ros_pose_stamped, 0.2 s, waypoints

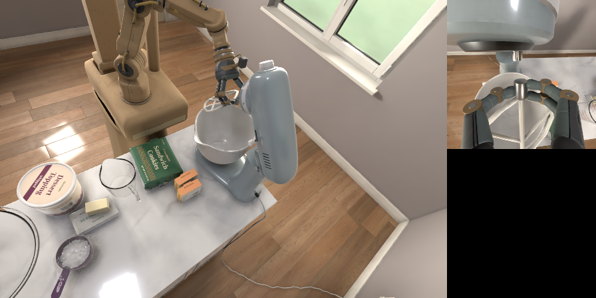R 431 163 1233, 75 -11 -65, -5 -99 11, 13, tips 0 -14 108, 10 13 110, -10 14 109. Camera 753 -235 1707, -36 46 -81, 59 78 19
pose: {position: {x: 0.4307, y: 0.1633, z: 1.2331}, orientation: {x: 0.909, y: 0.001, z: 0.412, w: 0.061}}
gripper: {position: 0.0131}
thumb: {thumb_x: 0.0000, thumb_y: -0.0143, thumb_z: 0.1077}
index: {index_x: 0.0097, index_y: 0.0128, index_z: 0.1100}
middle: {middle_x: -0.0097, middle_y: 0.0135, middle_z: 0.1093}

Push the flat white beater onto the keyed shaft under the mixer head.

pose: {position: {x: 0.4331, y: 0.1651, z: 1.2372}, orientation: {x: 0.910, y: 0.003, z: 0.410, w: 0.064}}
gripper: {position: 0.0003}
thumb: {thumb_x: 0.0000, thumb_y: 0.0062, thumb_z: 0.0915}
index: {index_x: 0.0097, index_y: -0.0112, index_z: 0.0919}
middle: {middle_x: -0.0097, middle_y: 0.0002, middle_z: 0.1008}
